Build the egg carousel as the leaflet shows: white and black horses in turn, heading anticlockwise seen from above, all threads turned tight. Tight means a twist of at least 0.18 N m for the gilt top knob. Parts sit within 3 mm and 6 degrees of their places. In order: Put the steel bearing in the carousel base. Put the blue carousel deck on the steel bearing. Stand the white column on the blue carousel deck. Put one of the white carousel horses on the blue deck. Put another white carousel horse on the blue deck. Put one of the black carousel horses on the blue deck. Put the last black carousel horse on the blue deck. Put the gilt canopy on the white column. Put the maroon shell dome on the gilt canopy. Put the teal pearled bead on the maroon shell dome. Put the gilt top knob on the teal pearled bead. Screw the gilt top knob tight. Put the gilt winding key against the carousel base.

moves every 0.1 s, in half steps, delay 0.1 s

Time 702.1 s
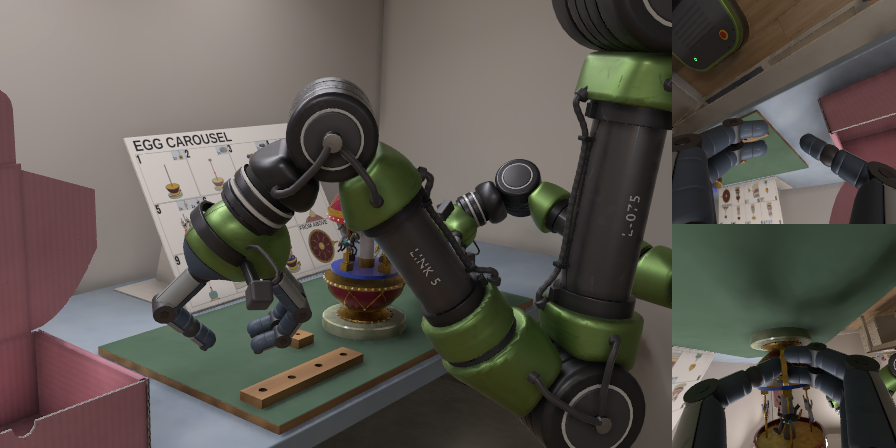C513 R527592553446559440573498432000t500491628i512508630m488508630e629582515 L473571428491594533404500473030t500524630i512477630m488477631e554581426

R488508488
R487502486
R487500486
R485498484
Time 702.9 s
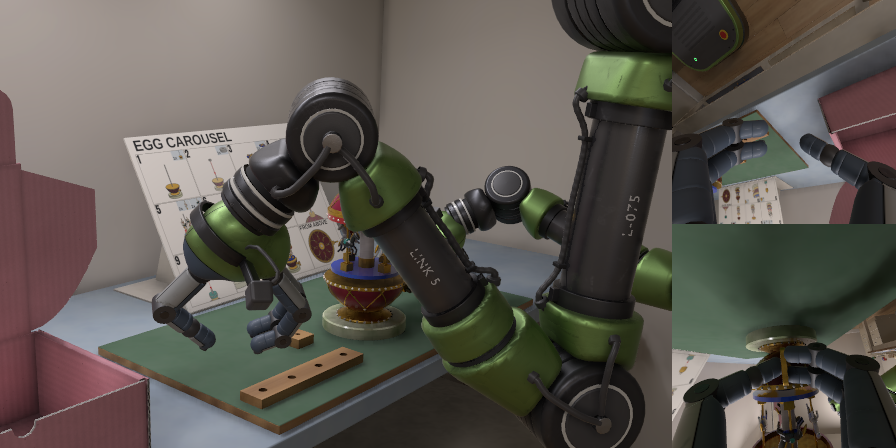C513 R523593548445558440573499432000t500491628i512508630m488508630e629582514 L473571428491594533404500473030t500524630i512477630m488477631e554581426

R500502498490500510500
hold
hold
hold
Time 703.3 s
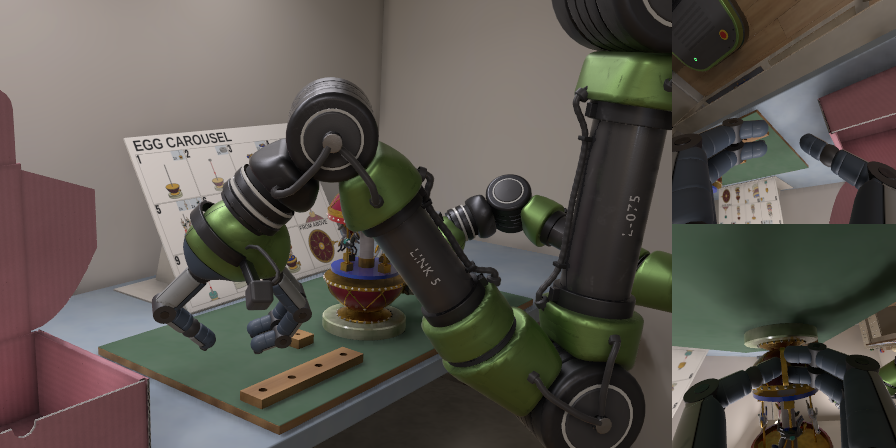C513 R522593548442552437573499432000t500491628i512508630m488508630e630582514 L473571428491594533404500473030t500524630i512477630m488477631e554581426

hold
Rt500505498i500496498m500495497
Rt500500499i500499500m500499500
R502500498t500499500i500501500m500501500
Rt500497500i500503500m500503500
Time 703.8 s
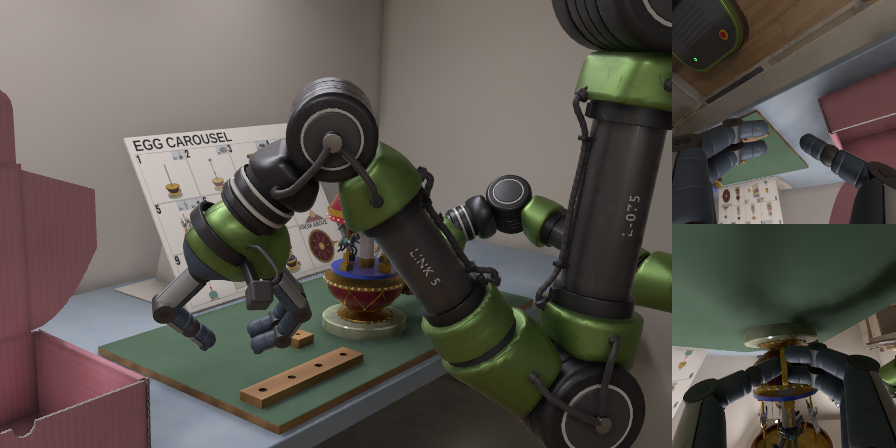C513 R522593548442552437573499432001t500490629i512509630m488508630e630582514 L473571428491594533404500473030t500524630i512477630m488477631e554581426

Rt500497500i500504500m500504500
Rt500494500i500506500m500507500
Rm500505500
R502498500
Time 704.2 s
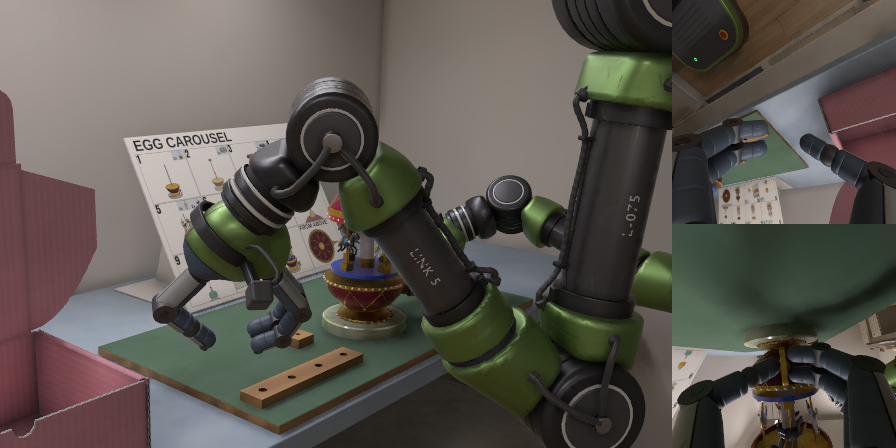C513 R522594547442552437573499432011t500485629i512514630m488514630e630582514 L473571428491594533404500473030t500524630i512477630m488477631e554581426

hold
hold
Rt500500501
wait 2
R514498512t500491500i500509500m500509500
R526494524t500488500i500512500m500513500
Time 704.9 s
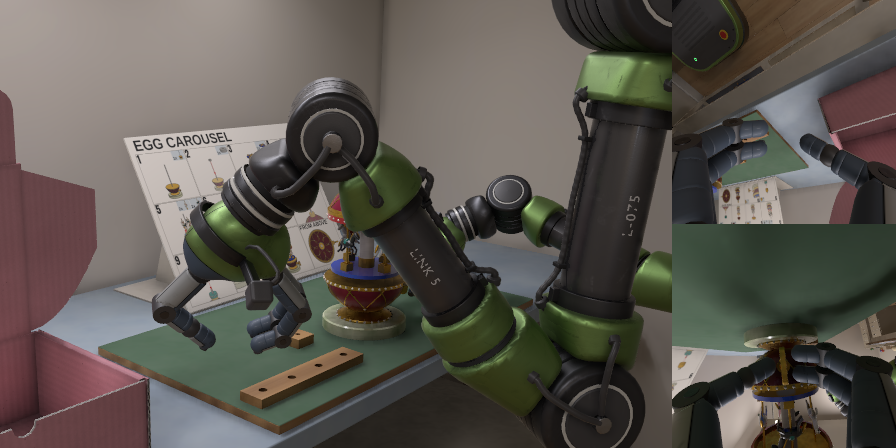C513 R522593547442552437573499432016t500483630i512516630m488516630e630582514 L473571428491594533404500473030t500524630i512477630m488477631e554581426

R541486538
R550472544t500494500
R553454548
R548442545
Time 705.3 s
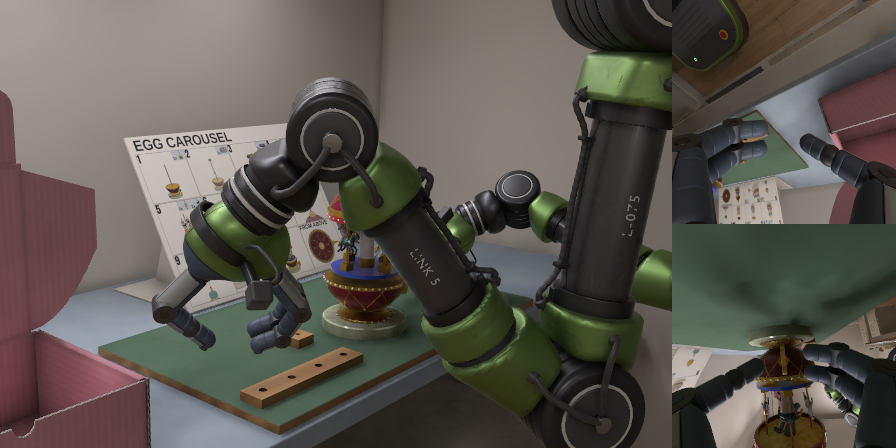C513 R529590554442552437573499432039t500471630i512527630m488528630e629582514 L473571428491594533404500473030t500524630i512477630m488477631e554581426

R539444536
R529456526
R519472515
hold
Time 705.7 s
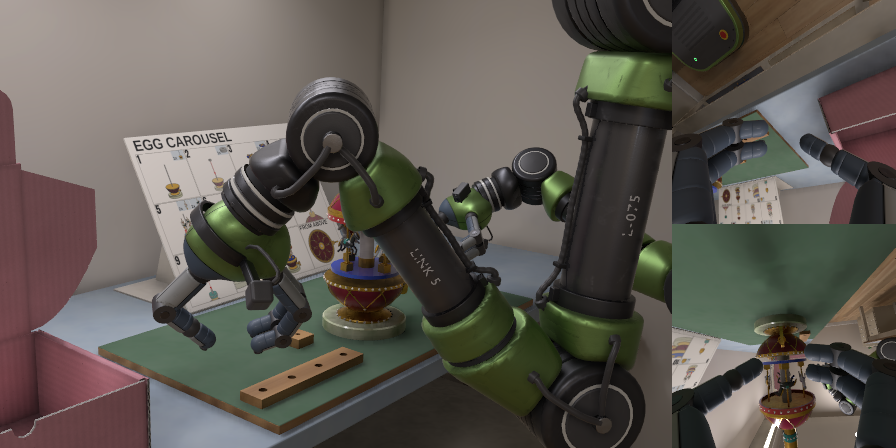C513 R535582560442552437573499432040t500471630i512528630m488528630e628582517 L473571428491594533404500473030t500524630i512477630m488477631e554581426

hold
hold
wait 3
R500500498
hold
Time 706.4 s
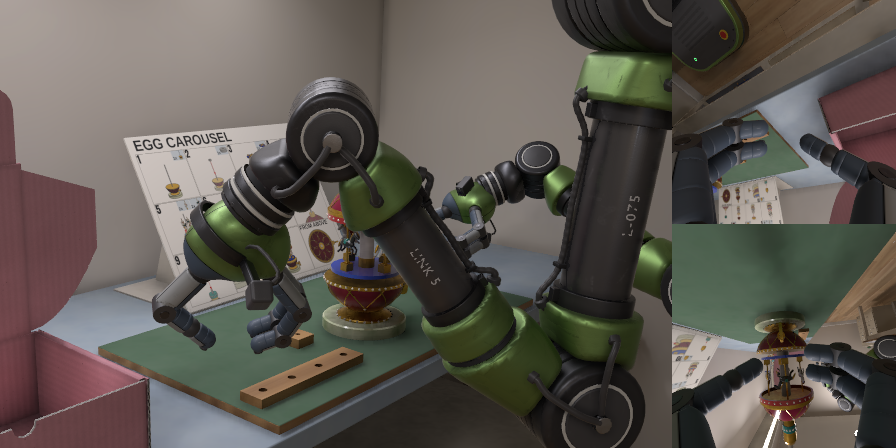C513 R536581561442552437573499432040t500471630i512528630m488528630e627582518 L473571428491594533404500473030t500524630i512477630m488477631e554581426

hold
hold
hold
hold
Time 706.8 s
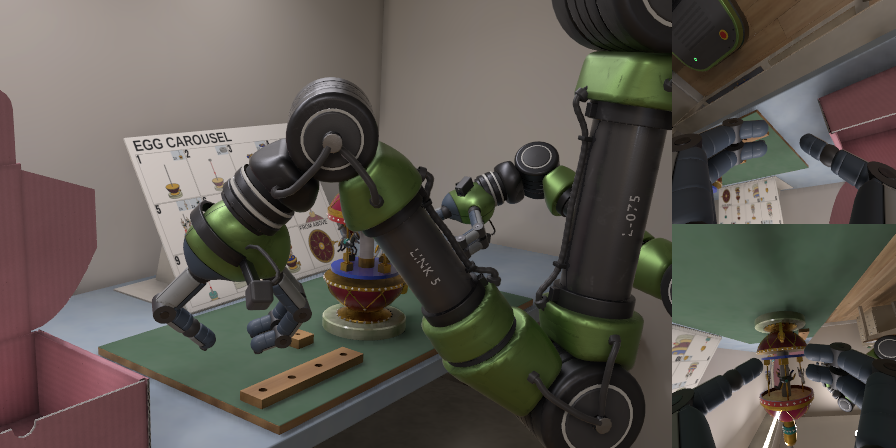C513 R535581560442552437573499432040t500471630i512528630m488528630e627582517 L473571428491594533404500473030t500524630i512477630m488477631e554581426

hold
hold
hold
hold
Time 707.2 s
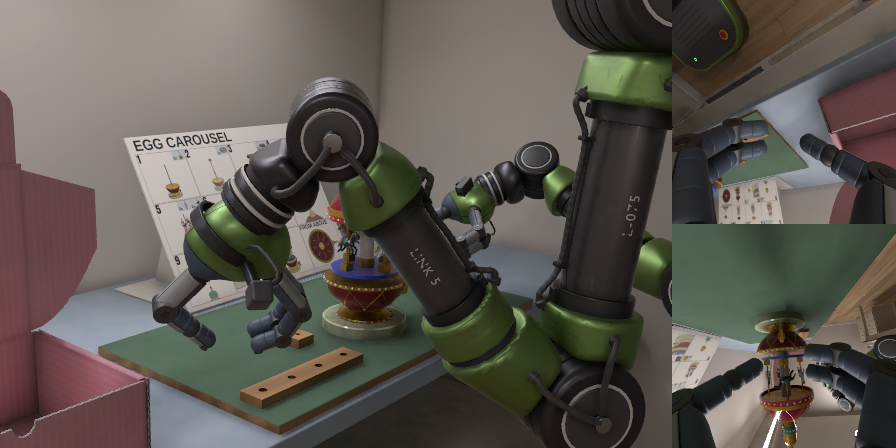C513 R535581560442552437573499432040t500471630i512528630m488528630e627582517 L473571428491594533404500473030t500524630i512477630m488477631e554581426

done
